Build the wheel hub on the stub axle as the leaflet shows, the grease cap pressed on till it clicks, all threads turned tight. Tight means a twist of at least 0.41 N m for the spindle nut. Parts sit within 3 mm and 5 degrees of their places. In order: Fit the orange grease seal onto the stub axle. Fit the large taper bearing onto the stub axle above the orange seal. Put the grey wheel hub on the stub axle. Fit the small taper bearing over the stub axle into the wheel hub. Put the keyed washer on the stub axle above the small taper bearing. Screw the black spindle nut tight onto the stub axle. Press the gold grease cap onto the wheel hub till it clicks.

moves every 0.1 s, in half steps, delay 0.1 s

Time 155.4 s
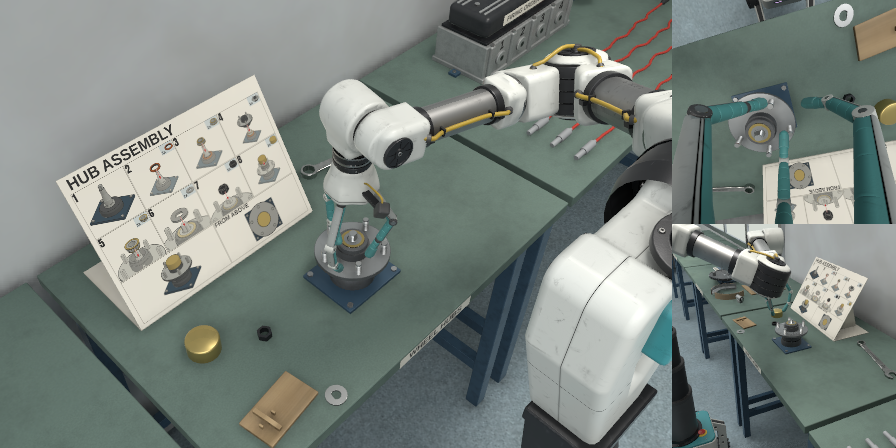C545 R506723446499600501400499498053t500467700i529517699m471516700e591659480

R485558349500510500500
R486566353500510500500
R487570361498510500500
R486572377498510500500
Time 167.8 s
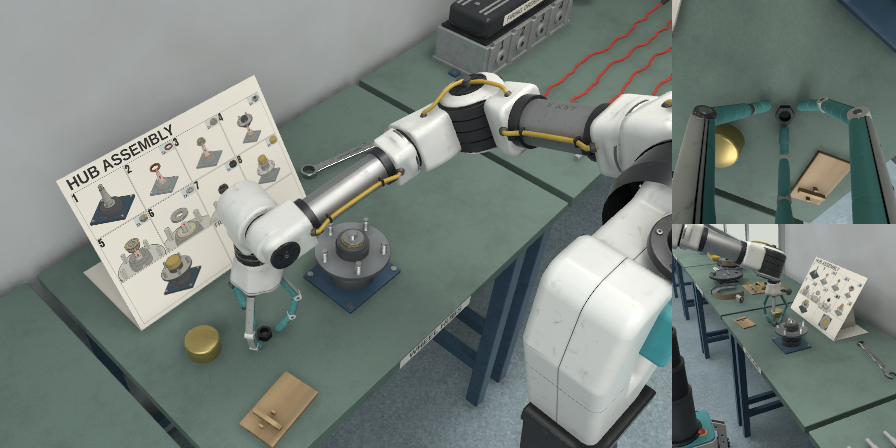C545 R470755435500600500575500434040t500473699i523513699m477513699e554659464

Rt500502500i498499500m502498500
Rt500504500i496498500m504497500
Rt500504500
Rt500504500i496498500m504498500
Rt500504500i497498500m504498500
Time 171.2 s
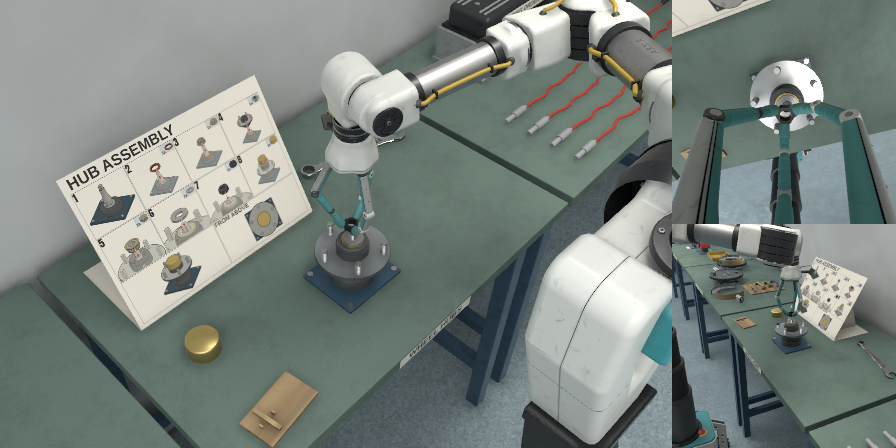C545 R508723470500600500600500503018t500486698i514509699m487508699e597635488

Rt500522491i465481482
hold
hold
R500502498
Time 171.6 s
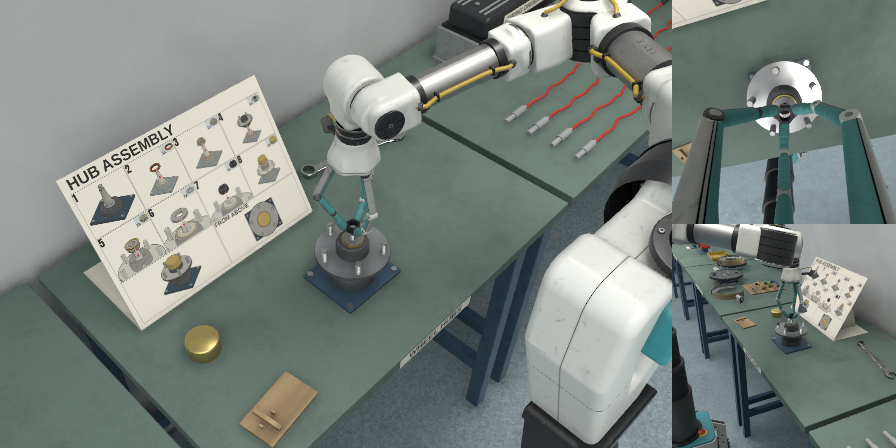C545 R508724470500600500600500504018t500486698i514509699m487507699e597636488

R500506496
R500510496
R500512496
R500512496
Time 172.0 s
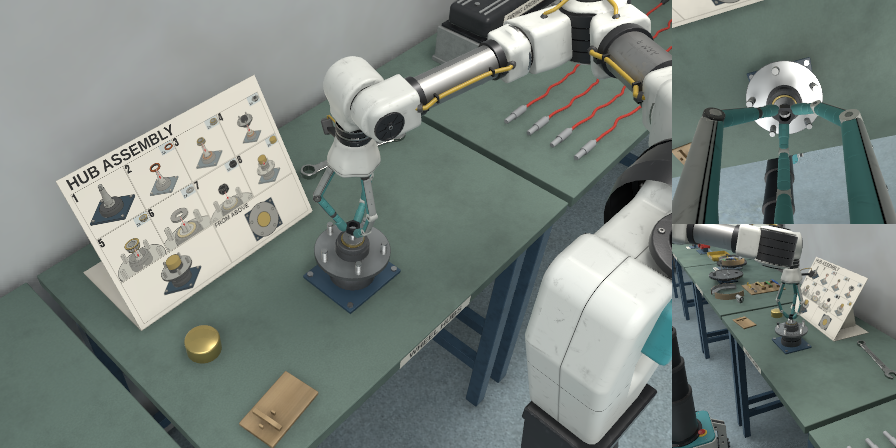C545 R508725470500600500600500504018t500486698i514509699m487507699e597636488

R500512498
R500510498
R500508498500506500500
R500504498500546500500i467481484m535482483e502502500
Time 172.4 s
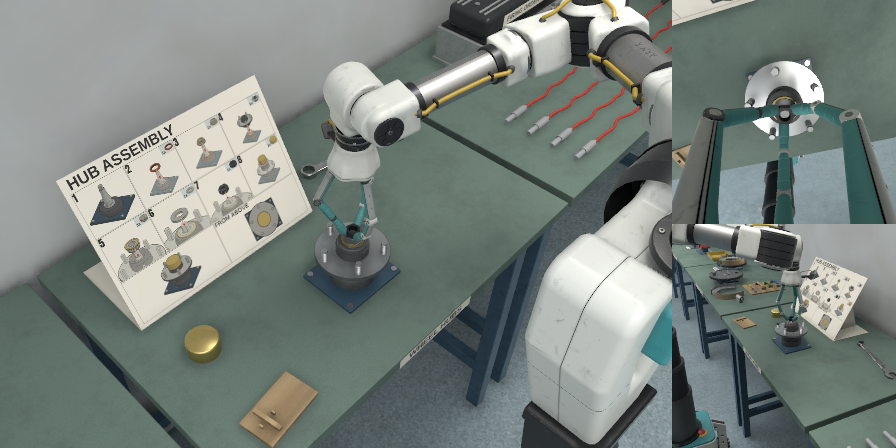C545 R509728470500600500600500503018t500486698i513509698m486507699e597637488

R500500498500592500500
R500500500500630500500
R500500500502648500500
R500500500502654500500
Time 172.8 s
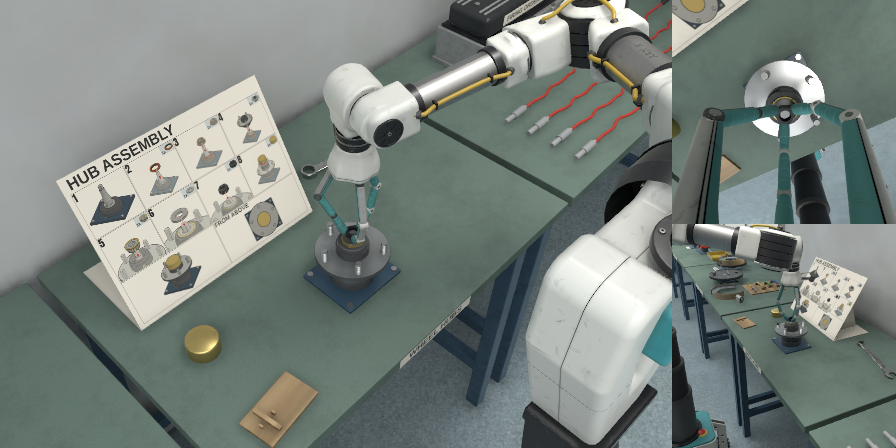C545 R508728470500600500591500458018t500486698i514509699m487508699e597639487

R500500500502656500500e510520497
R502500500500656502500
R502500500500654502500
R502500498500654500500
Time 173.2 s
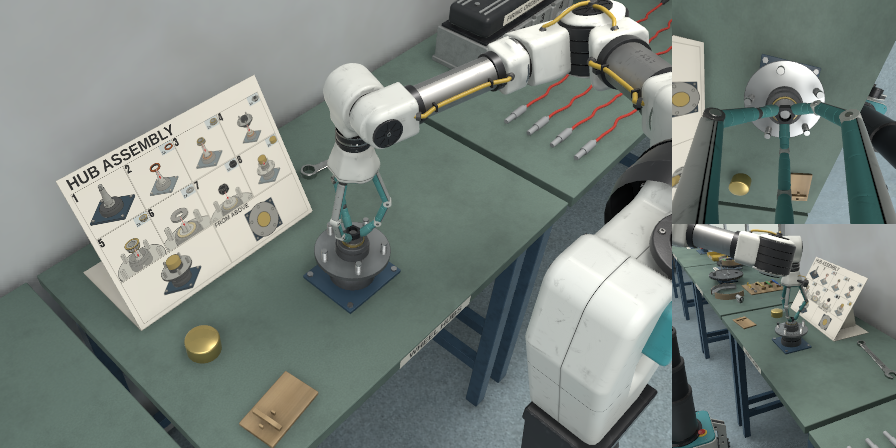C545 R509728470500600500518500402018t500486698i514509699m487508699e598643487

R502500498500654500500t500522492i466482483m534480482e508522495
R502500498500656500500
R502500498500656500500
R502500498500654500500
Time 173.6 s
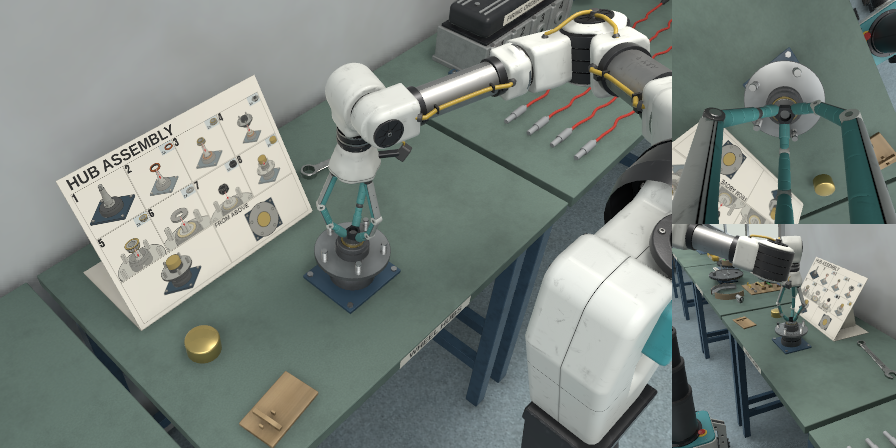C545 R509728470499600500446500416018t500486698i514509699m487508699e599646486

R502500498500654500500e503524494
R502500496500654500500
R502500496500654500500
R502500496500654500500
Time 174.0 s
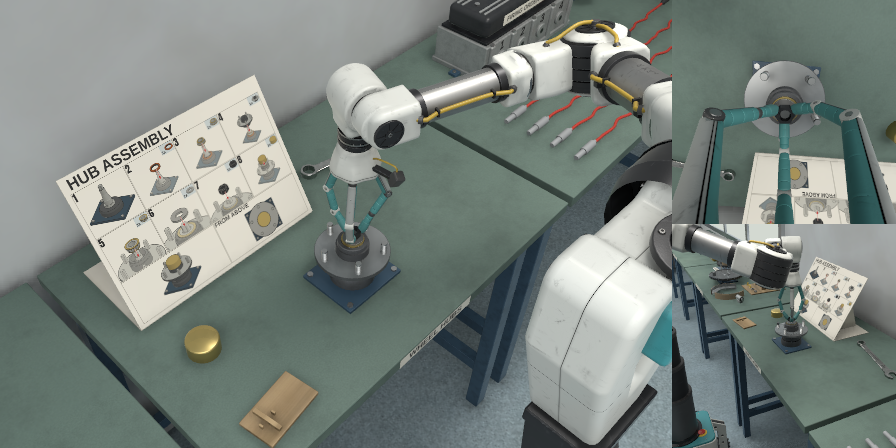C545 R509728470499600500401499484018t500486698i514508699m487508699e600650485

R500500496500654500500e503524492
R500500496500656500500
R500500496500656500500
R500500496500654500500
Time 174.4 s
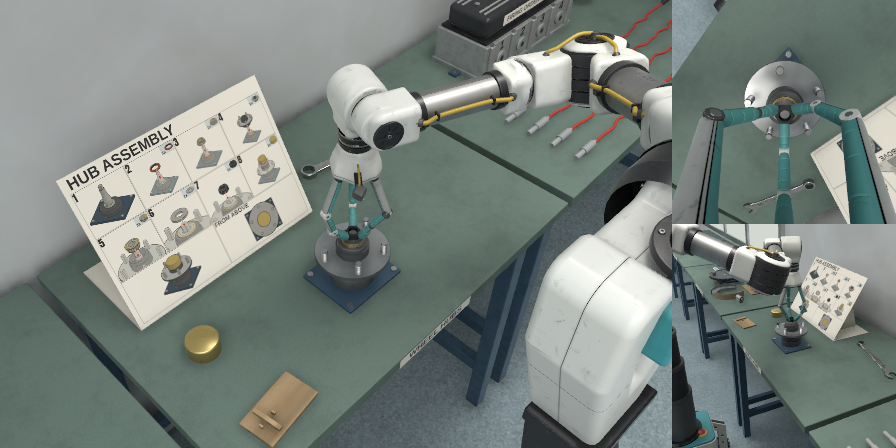C545 R509728470500600500423499564018t500486698i514508699m487508699e600655483

R500500496500654500500e503528490
R498500496500654500500
R498500496500654500500
R498500496500654500500
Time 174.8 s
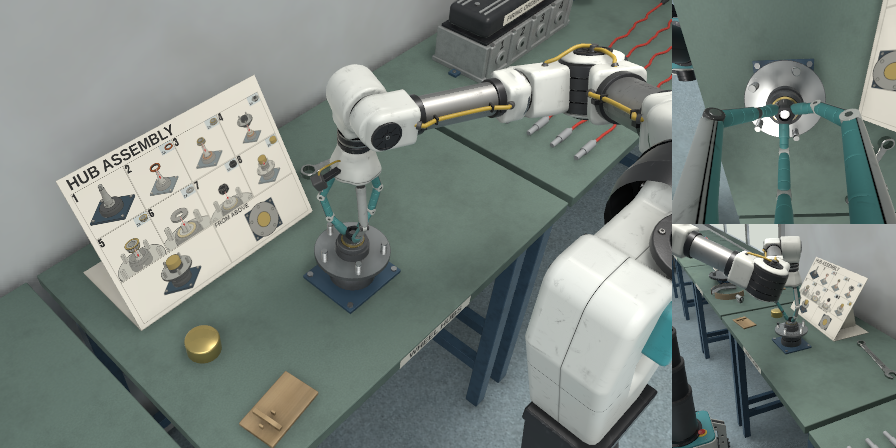C545 R509728470500600500497500600018t500486698i514508698m487508699e600659481

R498500498500648500500e502532486
R498500498500608500500
R500500498500562502500
hold
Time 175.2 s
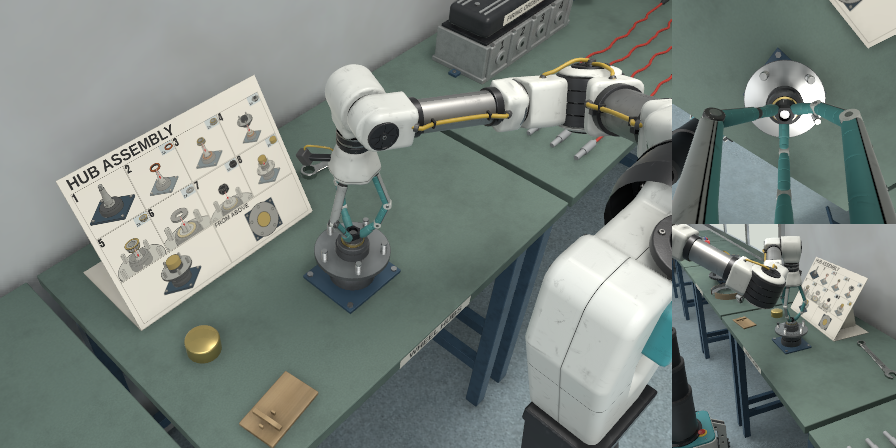C545 R509728470500600500567500574018t500486698i514509698m487508699e599664479

R500500498
hold
hold
Rt500511496i482491493m518490493
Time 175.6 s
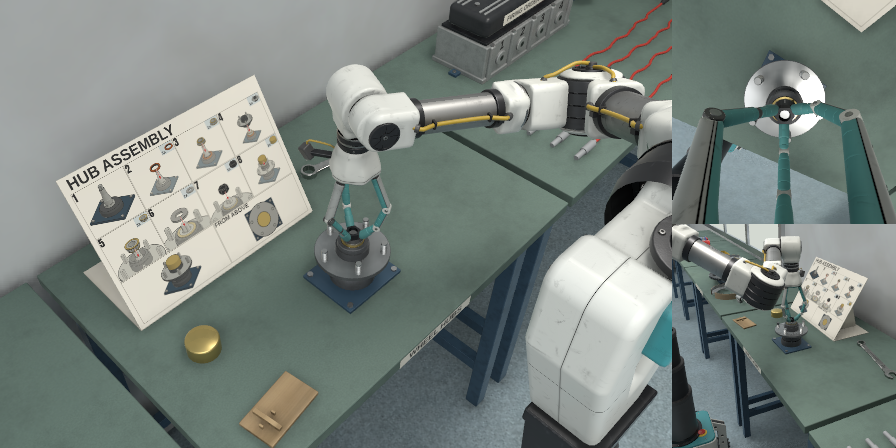C545 R509728470500600500570500572019t500484698i514509699m486508699e600664479

Rt500499500i500500501m500500501
Ri501500500m499500500
Rt500499500i501501500m499501500
Rt500499500i501501499m499501499
Rt500498500i502501500m499501500
Rt500497500i503501500m498501500
Ri502501500m497502500
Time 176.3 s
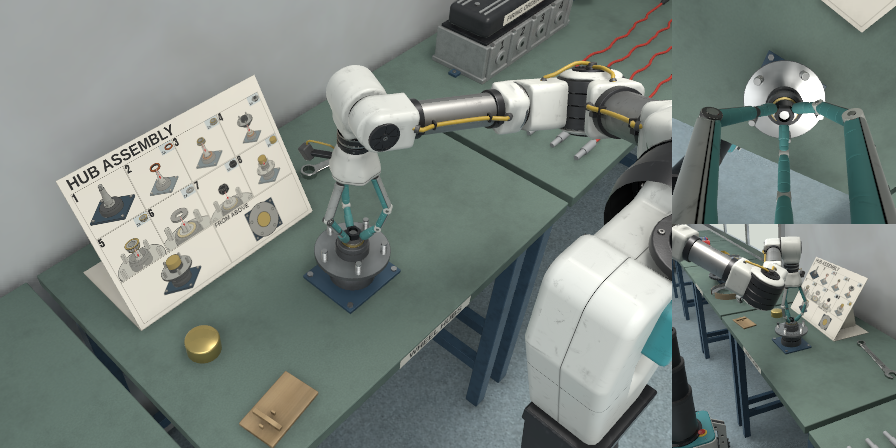C545 R509728470499600500569500572026t500481698i517510699m484510699e600664479

Rt500498500
Rt500498501i501501501m498501500
R500496498500474500500t500498501
R500494498500428498500
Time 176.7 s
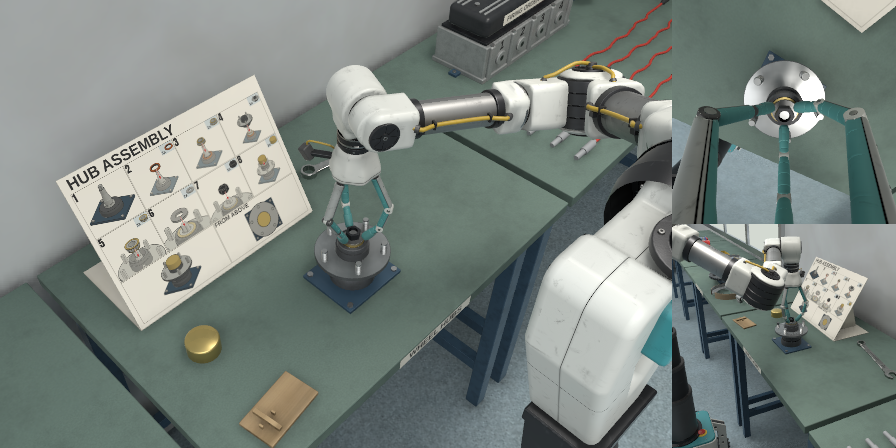C545 R509728470499600500565500576032t500478699i519512700m481511699e600664479

R500492500502384498500t500499500i501500500
R500494498502356500500e502464516
R500496498500346500500
R502498498500344500500
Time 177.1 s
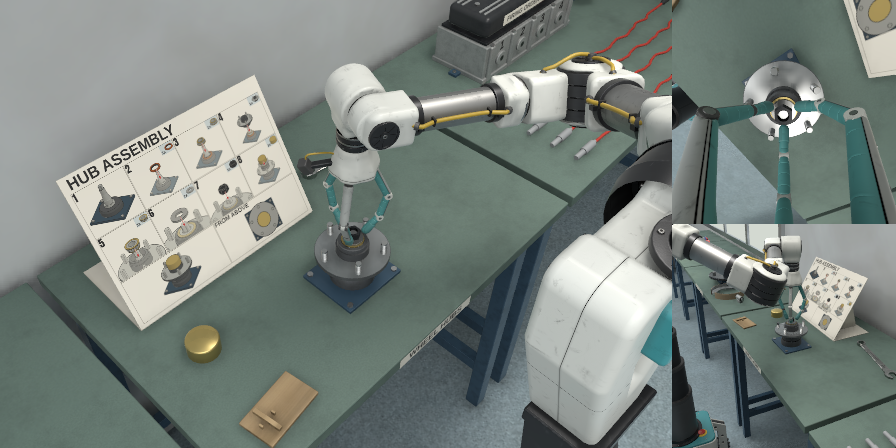C545 R509727470500600500494500600033t500477699i520512700m481511699e599659481

R500498498500342500500
R500498498500342500500e502466514
R500496496500342500500
R502496496500342498500
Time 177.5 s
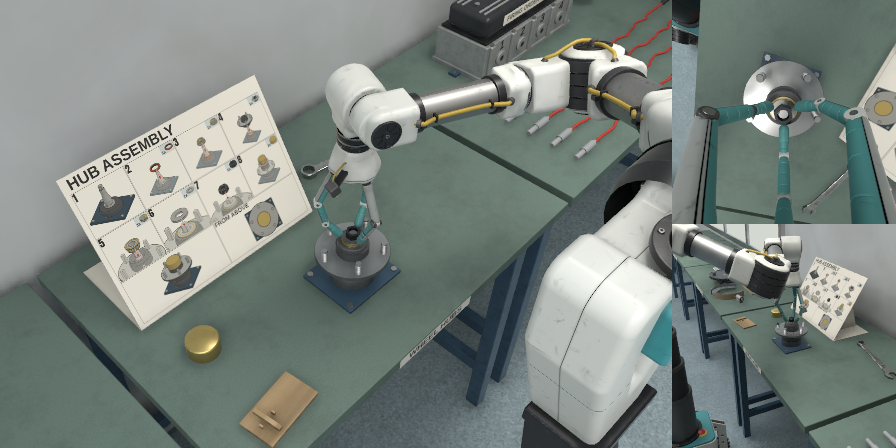C545 R509728470500600500427500568033t500477699i520512700m481511699e599654483

R502498496500342498500
R500498498500342500500
R500498498500342500500e501468510
R500496498500342500500
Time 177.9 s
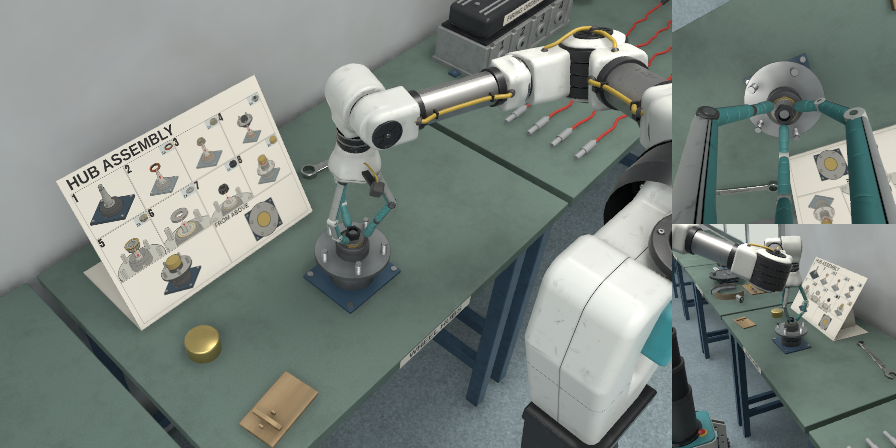C545 R509728470500600500401500489033t500477699i520512700m481511699e599650485

R500498496502342500500
R500498496500342500500
R500498496500342500500
R500498498500342500500
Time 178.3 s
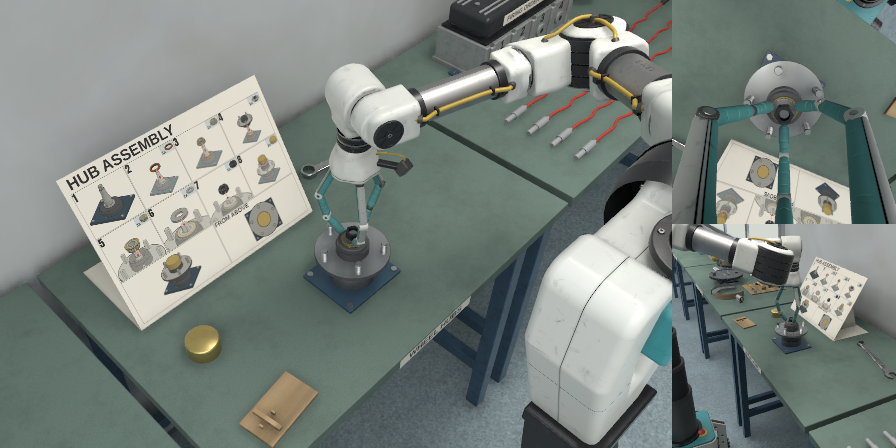C545 R509728470500600500445500417033t500477699i520512700m481511699e599646486

R500498498502342500500e499474506
R500496498502342500500
R500496496502342500500
R502496498500342500500
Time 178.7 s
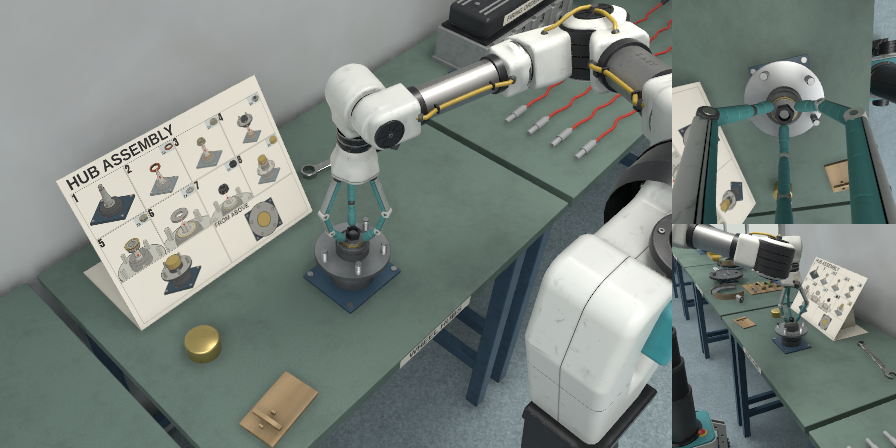C545 R509727470500600500528501404033t500477699i520512700m481511699e598642487

R502498498500342498500
R500498498500342500500e496476504
R500498498500368500500
R500498496500414500500
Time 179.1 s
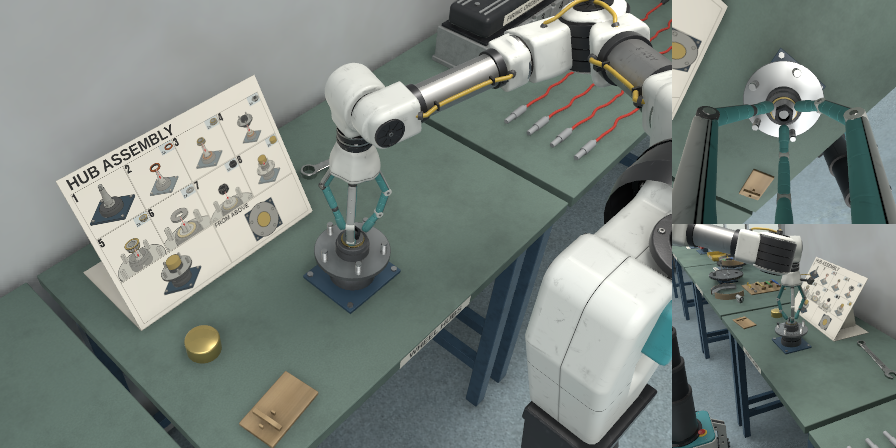C545 R509728470500600500590500457033t500477699i520512700m481511699e597639487

hold
hold
hold
hold
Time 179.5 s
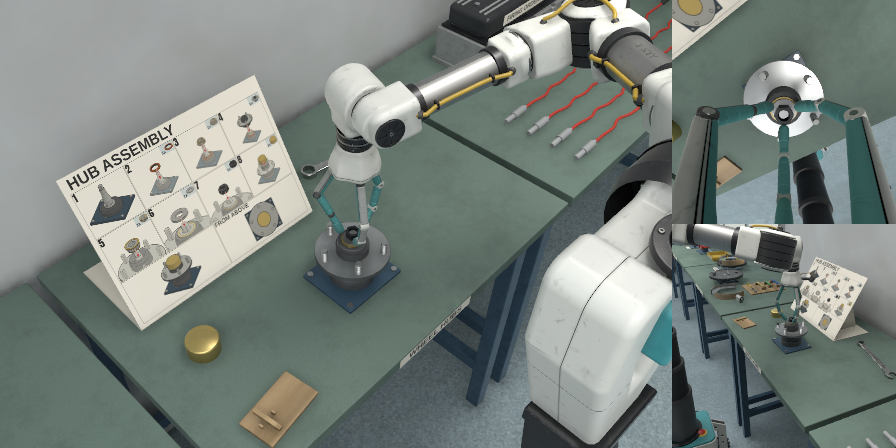C545 R509728470500600500597500474033t500477699i520512700m481511699e597638488

Rt500502500i497498500m502499500
Rt500504500i495497500m504498500
Rt500504500m504498500
Rt500504500i495497500m504498500
Rt500504500i495497500m504498500
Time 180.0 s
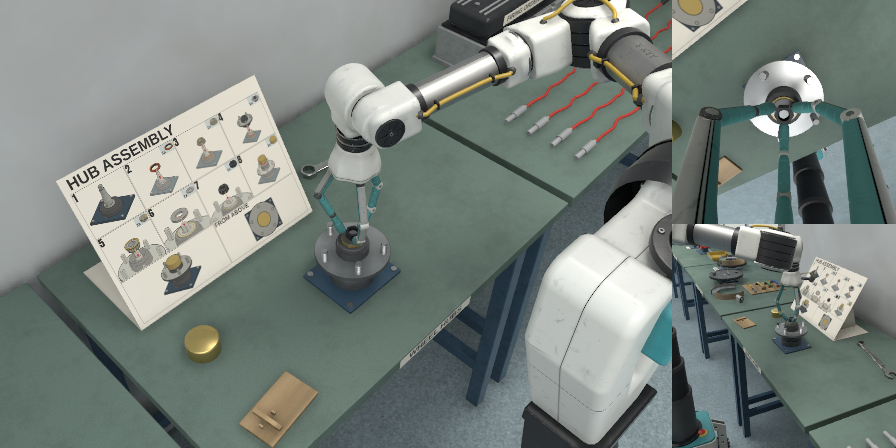C545 R509728470500600500597500474023t500482699i515509700m485509699e597638488

Rt500504500i499500500m500499500
Rt500505499i492496497m507496498
Rt500514495i479488491m520489492
Rt500524490i468481484m532482485
Rt500526489i466480482m534481483
R500498498500508500500t500518493i475485488m524486489
R502496498500548500500t500516494i476486489
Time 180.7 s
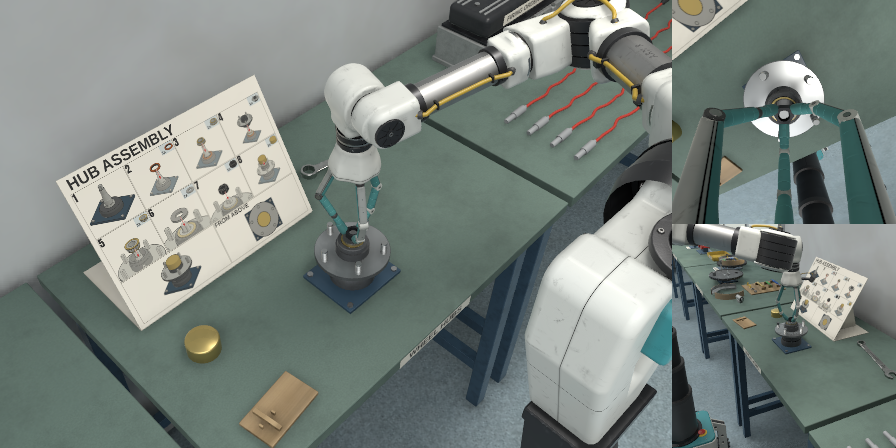C545 R509728470500600500596500474018t500485698i513508699m487508699e597638488

R502496498500596500500
R500498498502634500500m523486490
R500498498502650500500e506518497
R500498498502656500500
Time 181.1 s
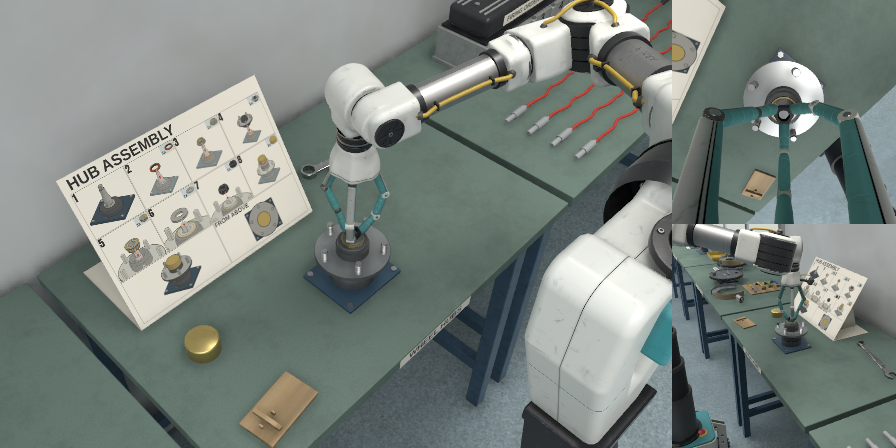C545 R509728470500600500565500424018t500485698i513508699m486508699e598641487

R500498498500658500500
R500498498500658500500
R500496498500658502500
R500496498500658500500e508520495
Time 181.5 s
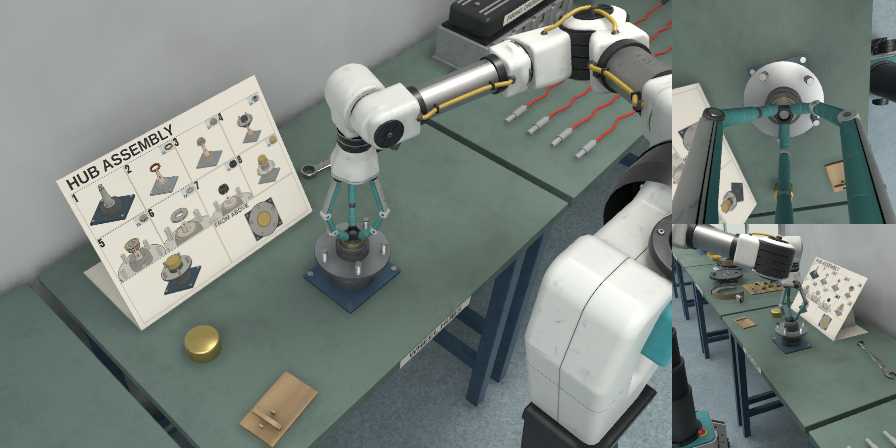C545 R509728470500600500484500401018t500485698i513508699m487508699e598644486

R500498498500660500500
R500498498500660500500
R500498498502660500500
R500498498502658500500t500519493i472485487m526484487e505524493
